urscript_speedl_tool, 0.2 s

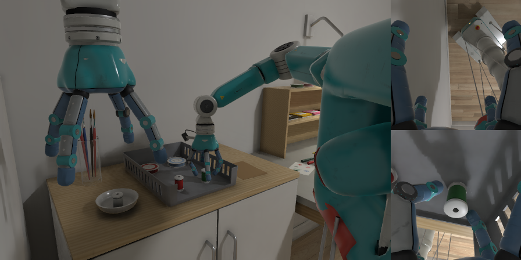R 31 331 792, 1 100 -9, 100 0 6, 45, tips 0 -29 123, 96 0 108, 0 29 123, -94 0 110. L -114 103 313, 0 100 0, 18 0 98, 126, tips 0 73 123, 73 0 123, 0 -73 123, -73 0 123. Camera 1230, 0 23 97, 100 0 0

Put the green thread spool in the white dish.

speedl(in_tool([0.001, 0.002, -0.005, 0.00, 0.00, 0.00]), a=5) # right
rq_move(164) # right
set_thumb([0.000, 0.000, 0.000]) # right
set_index([0.000, 0.000, 0.000]) # right
set_middle([0.000, 0.000, 0.000]) # right
set_ring([0.000, 0.000, 0.000]) # right
speedl(in_tool([0.000, 0.000, 0.000, 0.00, 0.00, 0.00]), a=5) # left
rq_move(0) # left
set_thumb([0.000, 0.000, 0.000]) # left
set_index([0.000, 0.000, 0.000]) # left
set_middle([0.000, 0.000, 0.000]) # left
set_ring([0.000, 0.000, 0.000]) # left
